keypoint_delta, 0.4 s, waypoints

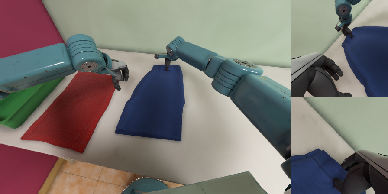R 135 473 593, -1 100 -6, 13 6 99, 3, tips 17 44 119, 21 62 124, 4 61 123. L -102 356 355, 0 100 0, -33 0 -95, 43, tips 15 -18 124, 21 -75 125, 4 -76 125. Base. Head -10 52. Camera 1288, 0 79 62, 100 0 0

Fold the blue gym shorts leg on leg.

R499503496502500503501500494t501515495i499481494m500492498 L500500500502500505499500496t500501500i500500500m500500500 B500500500
